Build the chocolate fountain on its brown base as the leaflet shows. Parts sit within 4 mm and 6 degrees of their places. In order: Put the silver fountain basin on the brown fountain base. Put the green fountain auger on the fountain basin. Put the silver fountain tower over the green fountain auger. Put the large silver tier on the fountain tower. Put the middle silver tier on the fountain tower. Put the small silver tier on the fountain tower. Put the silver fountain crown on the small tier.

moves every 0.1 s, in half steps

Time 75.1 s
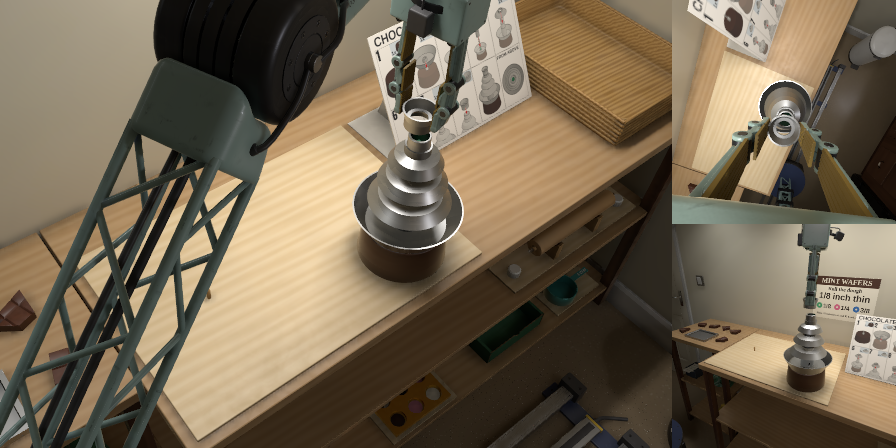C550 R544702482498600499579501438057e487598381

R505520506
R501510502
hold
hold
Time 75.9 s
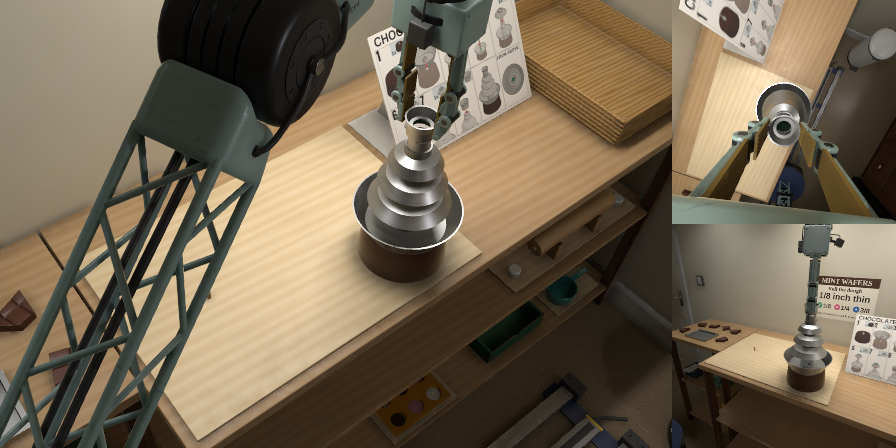C550 R545707482500600500579500438057e487598382

R500514500
R500520500
R500522500
R500518500
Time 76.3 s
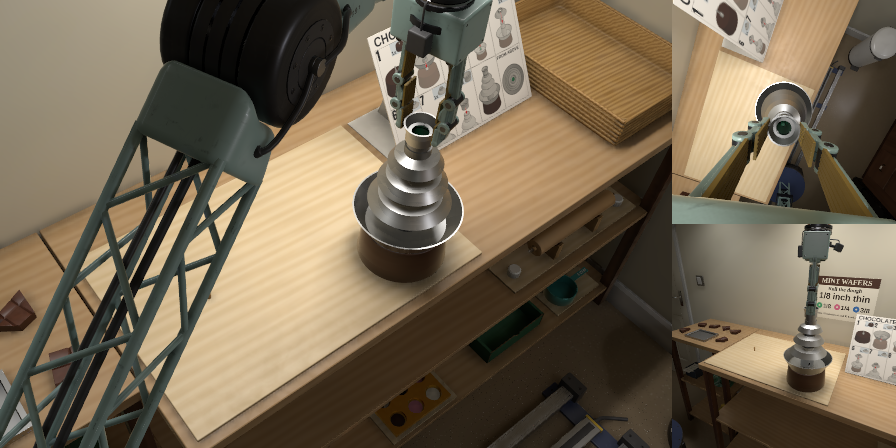C550 R545711482500600500579500438057e488599382

R500510500
hold
hold
R500500500
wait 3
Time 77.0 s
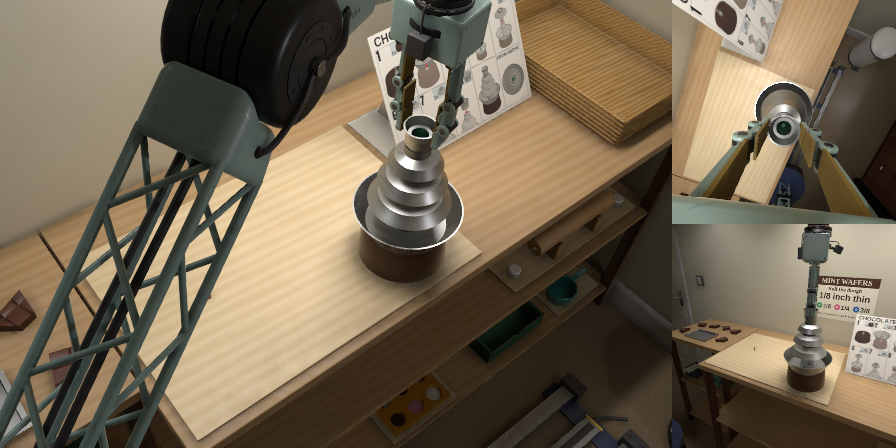C550 R545712482500600500579500438057e488599382

R500500500500500500525
hold
hold
hold
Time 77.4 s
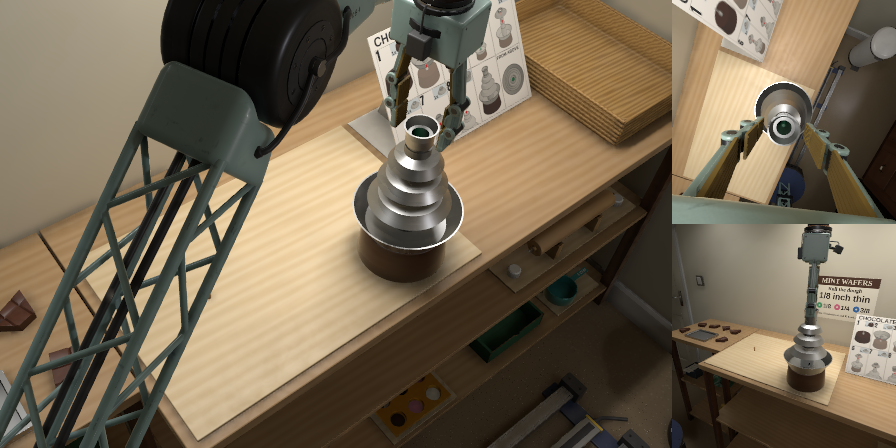C550 R545712482500600500579500438082e488599382

hold
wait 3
R500486500
R500468500500500500540
R500438500500500500540
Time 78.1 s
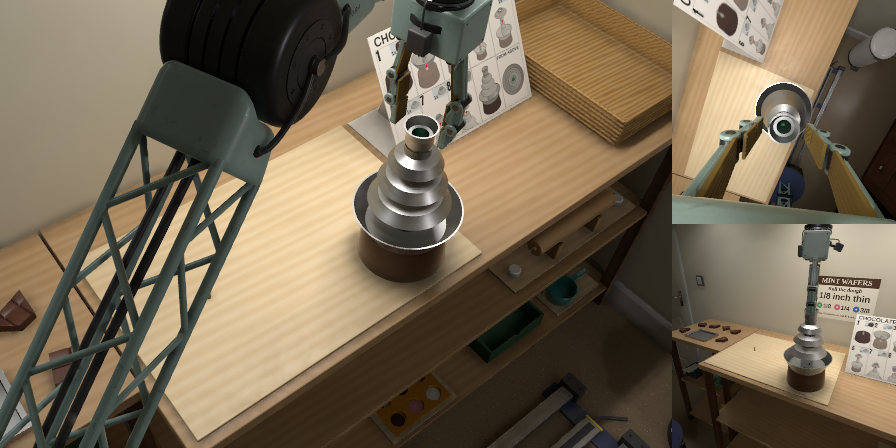C550 R545709482500600500579500438082e487599382

R500416500500500500540
R500410500500500500540
R500422500498500501534
R500448500498500501500
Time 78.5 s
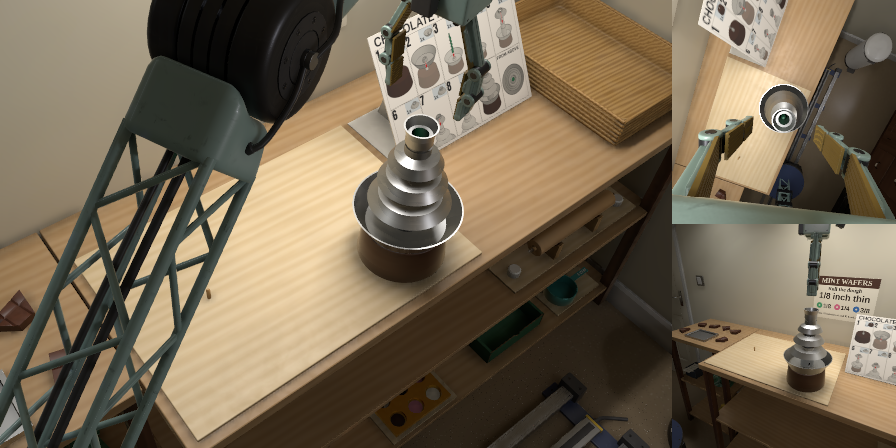C550 R545691482500600501579500438125e486595379

R500470500
R500486500
hold
R500502500
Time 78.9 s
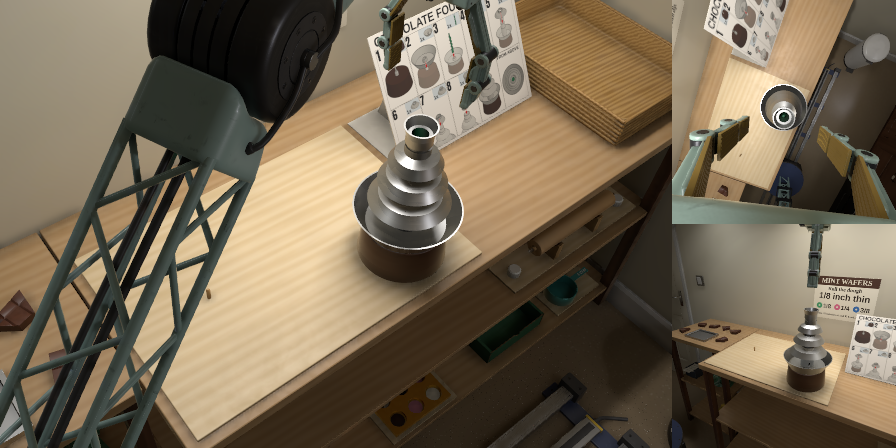C550 R545687482500600500579500438130e486596380

hold
hold
hold
hold
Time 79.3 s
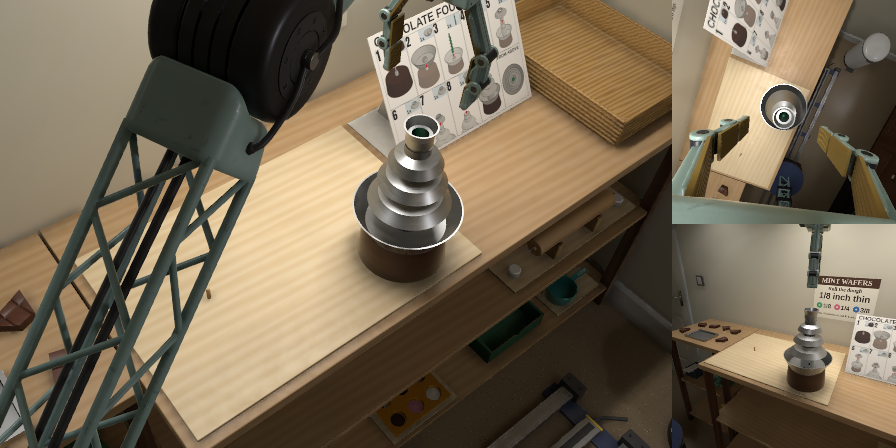C550 R545687482500600500579500438130e486596380

hold
hold
hold
hold
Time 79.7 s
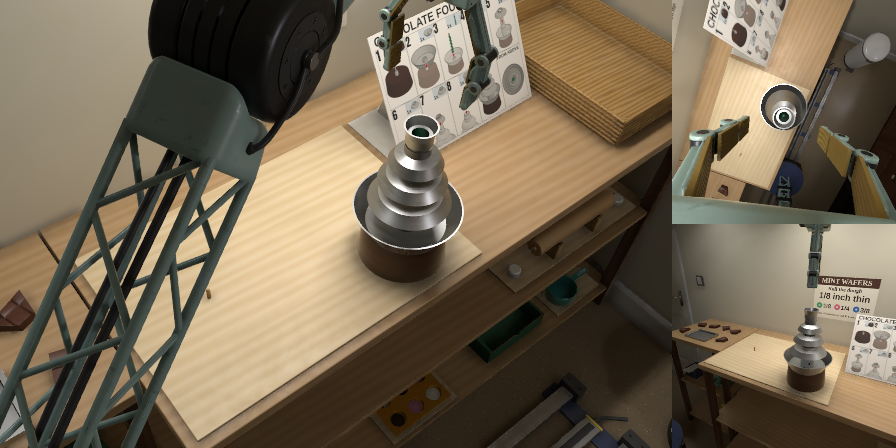C550 R545687482500600500579500438130e486596380

hold
hold
hold
hold
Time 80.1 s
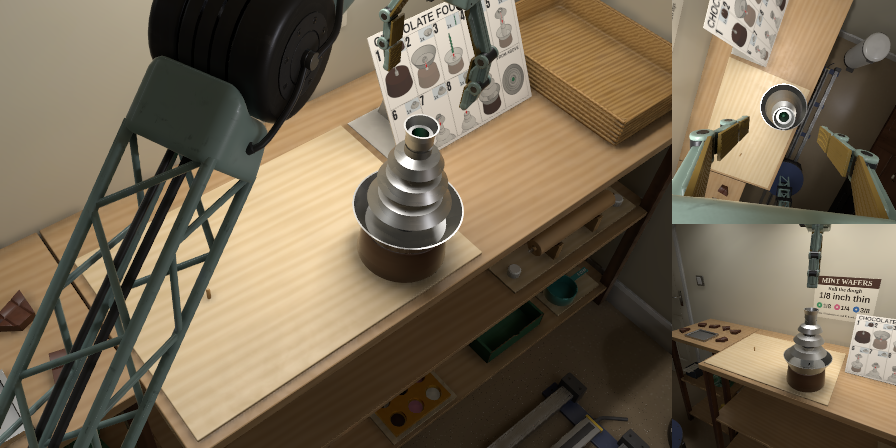C550 R545687482500600500579500438130e486596380

done
